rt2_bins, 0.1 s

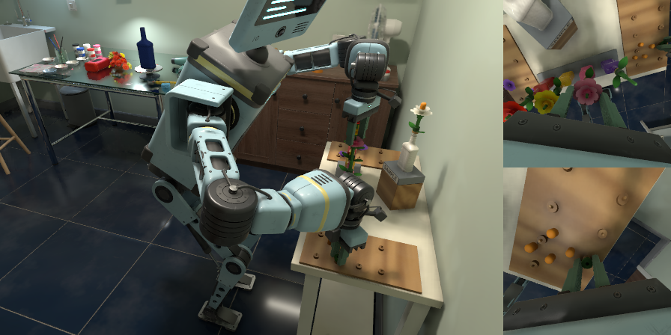R 460 -327 810, -1 -1 -100, 65 -76 0, 20. L 451 -42 1013, 1 0 -100, -51 -86 -1, 47. Base. Camera 429 -973 1479, -25 80 -55, 95 31 1

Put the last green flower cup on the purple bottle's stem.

0 128 128 133 128 128 128 220 128 128 134 128 128 128 145 128 128 128
